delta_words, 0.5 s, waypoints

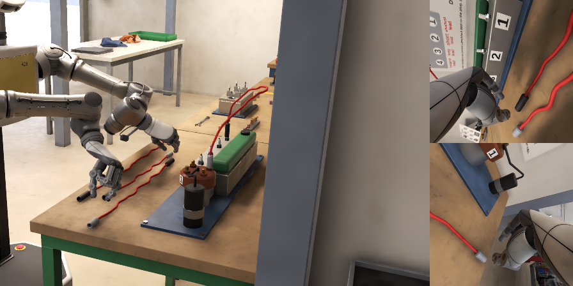R -280 589 1291, -15 84 -52, 93 -5 -35, 16, tips 15 28 134, 17 74 135, 6 47 80, -11 44 71. L -131 609 1773, 22 74 64, -95 0 31, 14, tips 15 -29 134, 17 -72 135, 7 -47 80, -11 -44 71. Base. Camera 673, 2 31 95, 100 -6 0

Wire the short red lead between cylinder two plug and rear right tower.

R left 15 down 21 near 18 tipnear 6 ccw 3 tipleft 5 close 2t500501501i499499501m500500500r500500499 L up 1 tipaway 0 close 1t500500500i500499500m499500500r500500500 B500500500
